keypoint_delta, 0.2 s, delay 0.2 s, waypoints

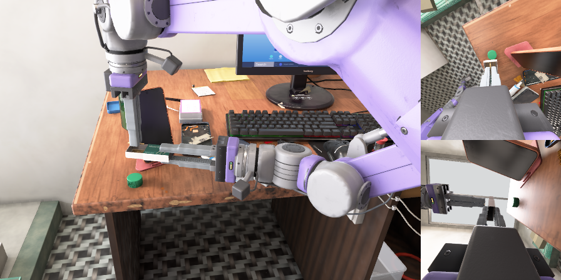R -80 352 567, -99 0 15, 0 100 0, 14. L -139 323 575, 0 100 0, 15 0 99, 2. Camera 437, 1 49 87, 100 -1 0

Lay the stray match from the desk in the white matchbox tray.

R500499501500506498501497498 L500519500503499514498499487
